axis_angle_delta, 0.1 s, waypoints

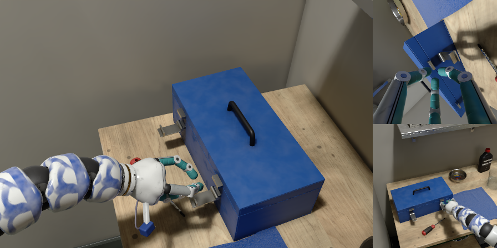R 625 252 141, 85 7 -53, -33 84 -42, 17, tips 0 -17 147, 14 8 147, -14 9 147. Camera 475 -207 841, 20 65 -73, 96 -29 0

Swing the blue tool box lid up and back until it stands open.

position: 2.7 0.2 0.2; gripper: 5.9; thumb: 0.0 -2.3 0.0; index: 2.1 1.2 0.0; middle: -2.2 1.2 0.0
